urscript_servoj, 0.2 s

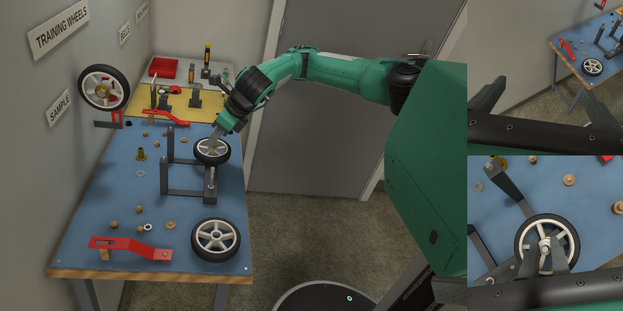R joints 59 63 -63 128 -126 94 82, 520 -321 919, 39 -16 -91, -40 -92 -1, 16. L joints 27 72 30 144 -79 90 16, 377 317 1208, 71 -39 -59, -59 -79 -18, 110. Torso joints 596. Base. Camera 552 392 1413, -11 -79 -61, -99 4 13
servoj([1.0292, 1.1064, -1.0918, 2.2416, -2.2002, 1.6439, 1.4297]) # right
rq_move(218) # right
servoj([0.4669, 1.2530, 0.5252, 2.5103, -1.3868, 1.5697, 0.2792]) # left
rq_move(0) # left
set_torso([0.596])
set_base([0.000, 0.000, 0.0000])

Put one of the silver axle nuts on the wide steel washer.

servoj([1.0260, 1.1058, -1.0942, 2.2396, -2.2034, 1.6411, 1.4297]) # right
rq_move(255) # right
servoj([0.4677, 1.2556, 0.5216, 2.5094, -1.3875, 1.5667, 0.2792]) # left
set_base([0.000, 0.000, -0.0004])
